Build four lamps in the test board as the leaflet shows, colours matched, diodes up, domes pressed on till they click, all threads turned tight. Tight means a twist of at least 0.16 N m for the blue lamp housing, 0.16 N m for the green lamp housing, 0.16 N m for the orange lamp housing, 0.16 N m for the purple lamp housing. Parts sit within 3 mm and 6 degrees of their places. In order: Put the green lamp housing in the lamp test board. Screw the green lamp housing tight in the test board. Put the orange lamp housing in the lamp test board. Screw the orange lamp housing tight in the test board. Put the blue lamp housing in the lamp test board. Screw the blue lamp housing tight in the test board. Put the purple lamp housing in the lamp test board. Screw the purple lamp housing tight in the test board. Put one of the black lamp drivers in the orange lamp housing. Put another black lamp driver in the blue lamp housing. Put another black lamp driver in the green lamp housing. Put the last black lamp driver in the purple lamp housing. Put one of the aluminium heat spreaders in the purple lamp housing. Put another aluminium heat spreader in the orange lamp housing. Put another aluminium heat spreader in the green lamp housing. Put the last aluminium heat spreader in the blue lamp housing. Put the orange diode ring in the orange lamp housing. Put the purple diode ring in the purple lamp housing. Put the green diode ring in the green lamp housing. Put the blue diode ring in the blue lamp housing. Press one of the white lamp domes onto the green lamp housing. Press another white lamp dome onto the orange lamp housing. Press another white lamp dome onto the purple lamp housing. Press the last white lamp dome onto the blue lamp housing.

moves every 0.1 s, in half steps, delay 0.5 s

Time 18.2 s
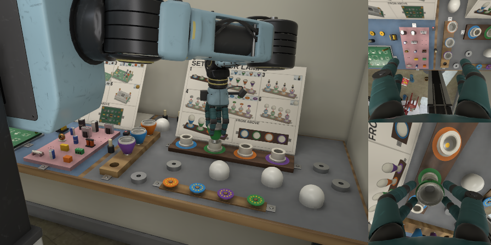C522 R527595471500600500529500404049t519467631i519533631m481533631r481467631e544521399 L435538484500600499594500467112t519566631i519434631m481434631r481566631e360497476

R498498500500374500500
R500498500500374500500
R498498498500380500500
R498498498500416500500
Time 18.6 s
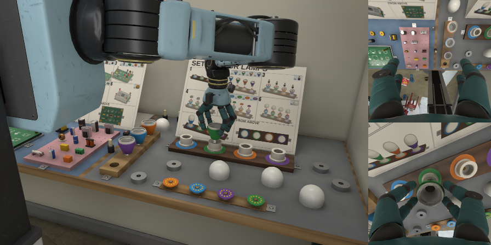C522 R527595471500600500587500451049t519467631i519533631m481533631r481467631e544521399 L435538483500600499594500467112t519566631i519434631m481434631r481566631e360497476

R498498498500456500500
hold
Rt500505500i500495500m500495500r500505500
hold
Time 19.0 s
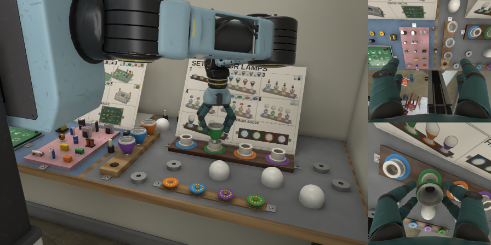C522 R527595471500600500597500524049t519467631i519533631m481533631r481467631e544520399 L435538484500600499594500467112t519566631i519434631m481434631r481566631e360497476

Ri500495500m500495500
Rt500504500i500495500m500498500r500505500
Ri500495499m500494499
Rt500508498i500487496m500486496r500513497
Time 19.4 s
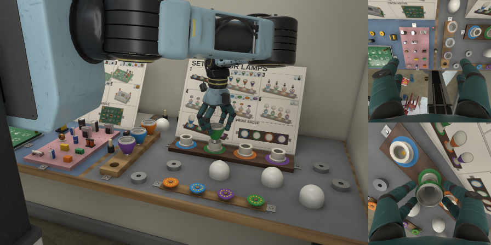C522 R527595471500600500586500551049t519467631i519533631m481533631r481467631e544520399 L435538484500600499594500467112t519566631i519434631m481434631r481566631e360497476

Rt500511497i500481494m500479494r500519495
Rt499509497i500485496m500484496r500515496
R498498498500508500500r500515496
R498498498500542500500
R498498498500582500500t500508498
R498498498500612500500
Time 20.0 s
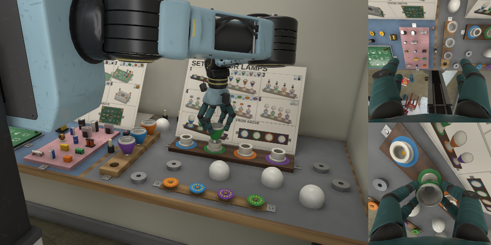C522 R528595471500600500586500550037t519474631i519527631m481528631r481472631e544520399 L435538484500600499594500467112t519566631i519434631m481434631r481566631e360497476

R498498498502624500500t500509498i500484496m500483496r500517496e500498504
R496498498502626498500t500511498i500482495m500481495r500519495
R496498498500628498500t500512497i500480494m500478494r500521494
R496498498500628500500
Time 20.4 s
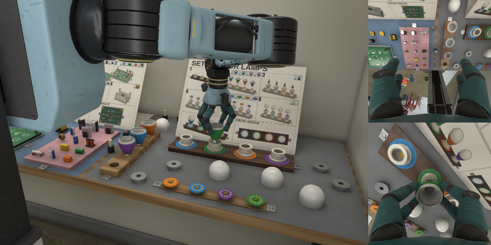C522 R528595471500600499597500523036t519474630i519527631m481528631r481472631e543520399 L435538484500600499594500467112t519566631i519434631m481434631r481566631e360497476

R496498498500628500500i500479494
R496498498500626500500
R496498498500626500500
R496498500500626500500
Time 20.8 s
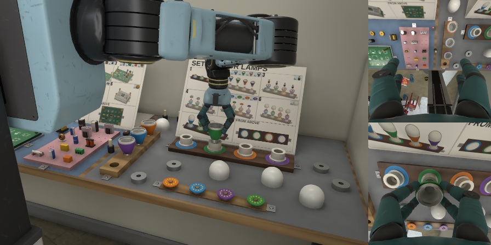C522 R528595471500600500591500458036t519475631i519527631m481528631r481472631e544520399 L435538483500600499594500467112t519566631i519434631m481434631r481566631e360497476

R496498500500626498500
R496498500500626498500e497500506
R496498500500628498500
R496498500500628500500
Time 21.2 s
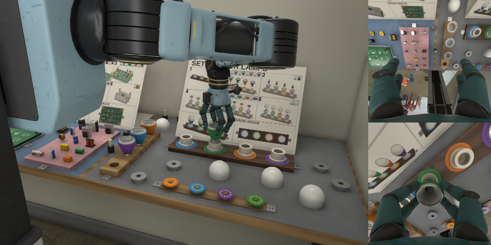C522 R528595471500600500536500407036t519475630i519527631m481527631r481472631e544521398 L435538483500600499594500467112t519566631i519434631m481434631r481566631e360497476

R496498502500628500500
R496498502500626500500
R496498502500626500500
R496498502500626500500
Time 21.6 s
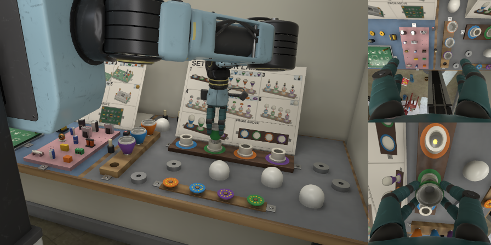C522 R528595471500600500461500408036t519475630i519527631m481527631r481472631e544521398 L435538483500600499594500467112t519566631i519434631m481434631r481566631e360497476

R496498502500628498500e498500504
R498498502500628498500
R498498502500626500500
R498498502500626500500
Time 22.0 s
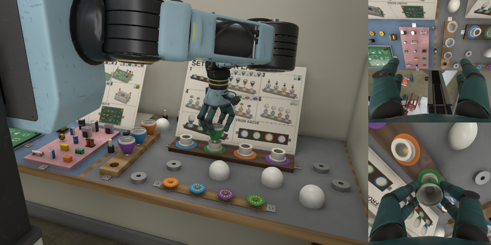C522 R528595471500600500405500469036t519475630i519527631m481527631r481472631e544522398 L435538483500600499594500467112t519566631i519434631m481434631r481566631e360497476

R498498502500620500500
R498498502500584500500
R498498502500544500500
hold
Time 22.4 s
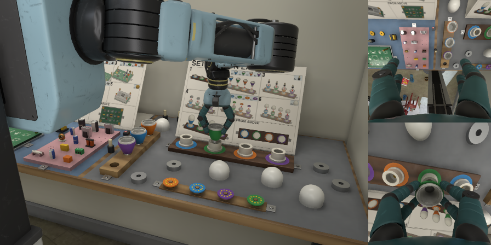C522 R527596471500600500406500535036t519475630i519527631m481527631r481472631e543522398 L435538483500600499594500467112t519566631i519434631m481434631r481566631e360497476

hold
hold
Rt499509498i500485496m500485496r500516496
Rt500503499i500495499m500495499r500506499
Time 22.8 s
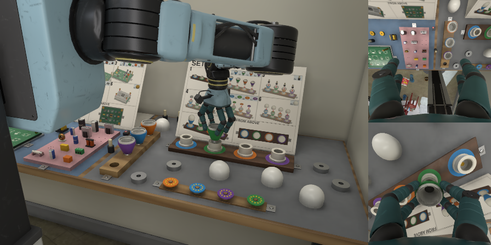C522 R527596471500600500439500579036t519474630i519526631m481527631r481472631e543523398 L435538483500600499594500467112t519566631i519434631m481434631r481566631e360497476

R500498500t500499500i500501500m500501500r500499500
Rt500497500i500503500m500503500r500497500
Rt500496500i500505500m500505500r500496500
hold
Rt500497500r500497500
Rr500499500
R498498498500492500500i500502500
R498498498502458500500m500501500r500501500
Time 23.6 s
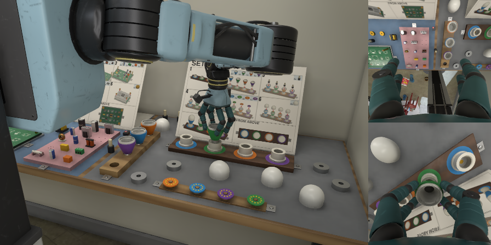C522 R527596471500600500440500580041t519471631i519528631m481529631r481469631e543523398 L435538484500600499594500467112t519566631i519434631m481434631r481566631e360497476

R498498498502418500500t499499500e499492506
R498498498500388500500
R498498498500376498500
R498498498500374498500
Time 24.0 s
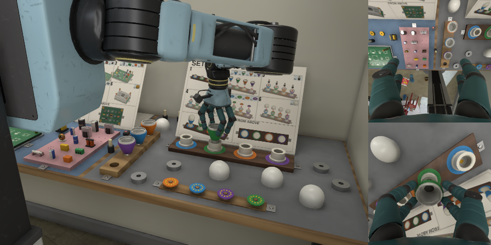C522 R528596471500600500439500579047t519468631i519532631m481532631r481467631e543523398 L435538484500600499594500467112t519566631i519434631m481434631r481566631e360497476

R498498498500374500500
R498498500500374500500
R498498500500372500500
R498500498500372500500
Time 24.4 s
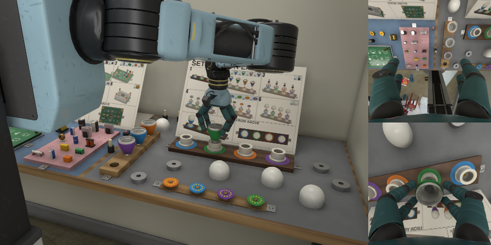C522 R527596471500600500403500524049t519467631i519533631m481533631r481467631e543522398 L435538484500600499594500467112t519566631i519434631m481434631r481566631e360497476

R498500498500372500500
R498498498500374500500
R498498498500374500500e500490504
R498498498500374500500
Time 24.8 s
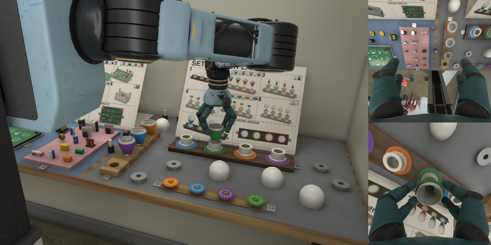C522 R528595471500600500409500459049t518467631i519533631m481533631r481467631e543522398 L435538484500600499594500467112t519566631i519434631m481434631r481566631e360497476

R498498498500374500500
R498498500500374500500
R498498500502372500500
R498498498502372500500
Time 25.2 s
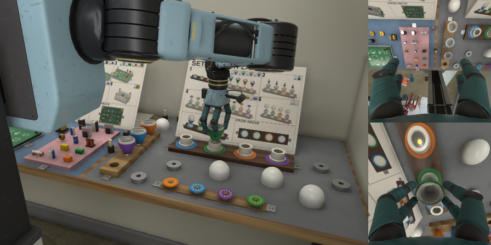C522 R528596471500600500463500407049t518467631i519533631m481533631r481467631e543522399 L435538484500600499594500467112t519566631i519434631m481434631r481566631e360497476

R498498498502374500500
R498498498500374500500
R498498498500374500500
R498500498500372500500e497496508
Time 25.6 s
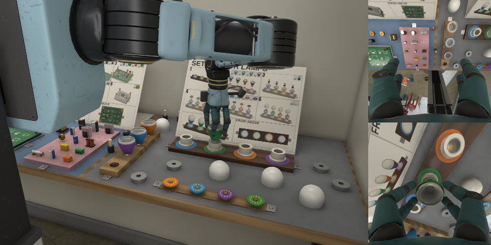C522 R527596471500600500546500411049t518467631i519533631m481533631r481467631e543521399 L435538484500600499594500467112t519566631i519434631m481434631r481566631e360497475

R498500498500372500500
R498498500500374500500
R498498498500380500500
R498498498500416500500
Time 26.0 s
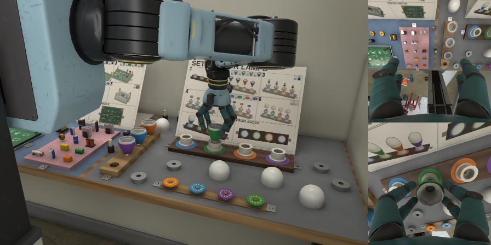C522 R527595471500600500591500459049t518467631i519533631m481533631r481467631e544521399 L435538483500600499594500467112t519566631i519434631m481434631r481566631e360497475

R498498498500456500500
hold
Rt500505500i500495500m500495500r500505500
hold
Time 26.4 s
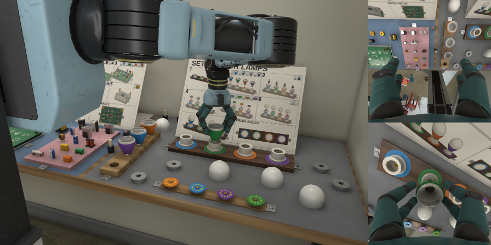C522 R527596471500600500594500533049t518467631i519533631m481533631r481467631e543520399 L435538484500600499594500467112t519566631i519434631m481434631r481566631e360497476

Rm500495500r500505500
Rt500504500i500495500m500499500r500505500
Ri500495499m500495499r500505499
Rt500507498i500487497m500486497r500513497
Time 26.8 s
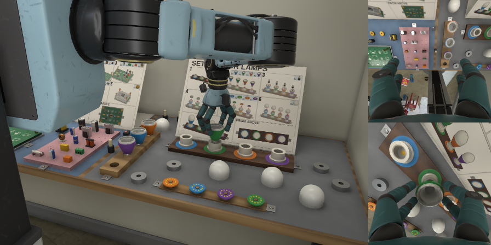C522 R527596471500600500586500551048t518468631i519532631m481532631r481468631e544520399 L435538484500600499594500467112t519566631i519434631m481434631r481566631e360497476

Rt500512497i500480494m500478494r500521494
Rt500512496i500479493m500478493r500522493
R498498498500508500500t500507498i500487496m500485496r500514496
R498498498500542500500
R498498498500582500500i500487497
R498498498500612500500
R498498498502624500500t500509498i500485496m500484495r500517495e500498502
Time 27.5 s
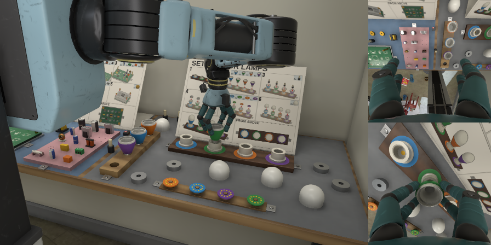C522 R527596471500600500586500550036t519474630i519526630m481527631r481473631e543520399 L435538484500600499594500467112t519566631i519434631m481434631r481566631e360497476

R498498498502626498500t500510498i500483495m500481495r500519495
R496498498500628498500t500512497i500481494m500479494r500521494
R496498498500628500500
R496498498500628500500i500480494
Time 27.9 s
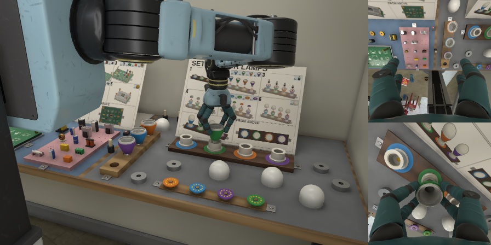C522 R528596471500600500600500504036t519474630i519526630m481528631r481473631e543521399 L435538484500600499594500467112t519566631i519434631m481434631r481566631e360497476

R496498498500626500500
R496498498500626500500
R496498498500626500500
R496498500500626500500e497500506
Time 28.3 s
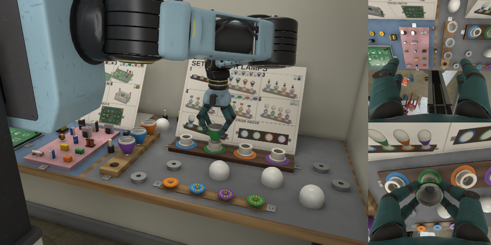C522 R528596471500600500581500441036t519475630i519527630m481527631r481473631e544520399 L435538484500600499594500467112t519566631i519434631m481434631r481566631e360497476

R496498500500628498500
R496498500500628498500
R496498500500626500500
R496498500500626500500
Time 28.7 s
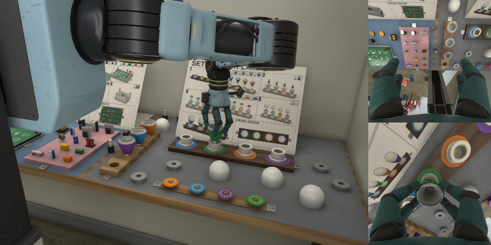C522 R528596471500600500518500402036t519474630i519526630m481527631r481473631e544521398 L435538484500600499594500467112t519566631i519434631m481434631r481566631e360497476

R496498500500626500500
R496498502500628500500
R496498502500628500500
R496498502500628500500e497500506
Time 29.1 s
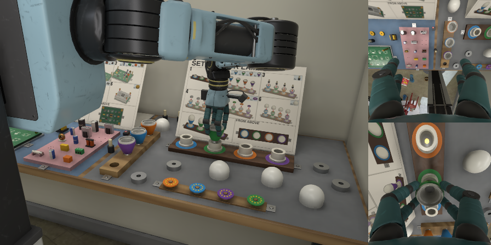C522 R528596471500600500445500417036t519474630i519526630m481527631r481473631e544522398 L435538483500600499594500467112t519566631i519434631m481434631r481566631e360497476

R496498502500626500500
R496498502500626500500
R498498502500626500500
R498498502500620500500
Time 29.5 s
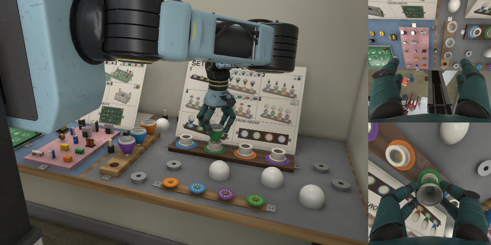C522 R528596471500600500402500478036t519474630i519526630m481527631r481473631e543523398 L435538483500600499594500467112t519566631i519434631m481434631r481566631e360497476

R498498502500584500500
R498498502500544500500
hold
hold
